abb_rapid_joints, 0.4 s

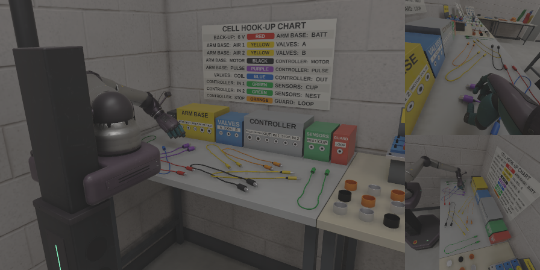R joints -64 84 -62 58 22 73 144, 612 234 54, 46 -14 -88, -31 -95 -1, 13, tips 17 27 106, 17 67 108, 6 44 74, -10 40 66, -21 39 59. Torso joints 696. Base. Camera -497 -726 509, 76 57 -29, 59 -81 -4
MoveAbsJ [-64.0,83.9,-62.4,58.5,21.7,73.1,144.2], vmax, fine, tool0;
g_MoveTo 13.2;
Set_thumb [17.5,27.0,106.5];
Set_index [17.3,66.9,107.5];
Set_middle [6.2,43.5,74.4];
Set_ring [-9.7,40.0,66.1];
Set_little [-21.0,39.4,59.4];
Set_torso [696.2];
Set_base [0.0,0.0,0.0];

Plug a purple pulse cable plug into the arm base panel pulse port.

MoveAbsJ [-63.7,84.4,-62.2,58.2,21.8,72.9,144.4], vmax, fine, tool0;
Set_thumb [17.5,26.8,106.5];
Set_index [17.8,66.3,107.6];
Set_middle [5.9,43.7,73.7];
Set_ring [-9.7,40.0,66.4];
Set_little [-20.7,39.4,59.5];
Set_base [-0.2,0.0,0.0];
